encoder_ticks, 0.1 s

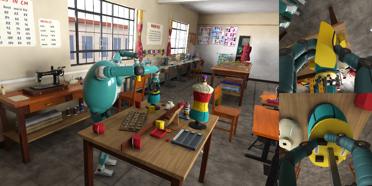R joints 105 30 -80 73 103 -80 -101, 506 42 984, -2 14 -99, -97 25 6, 29, tips 0 -22 143, 12 6 140, -12 42 148. L joints 89 120 -64 137 119 -75 -104, 292 331 1071, 14 -17 -98, 80 60 1, 28, tips 0 23 145, 12 -21 146, -12 -24 147. Torso joints 473. Base. Camera 534 -1878 1492, -9 96 -27, 99 11 5
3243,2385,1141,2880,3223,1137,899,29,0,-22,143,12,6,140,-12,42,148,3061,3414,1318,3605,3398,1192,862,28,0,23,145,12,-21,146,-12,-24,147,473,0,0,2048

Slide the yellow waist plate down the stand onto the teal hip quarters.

3225,2380,1136,2882,3208,1152,901,15,0,5,130,12,6,140,-12,-1,135,3061,3414,1318,3604,3398,1192,862,14,0,7,139,12,-10,142,-12,-10,143,473,0,0,2048
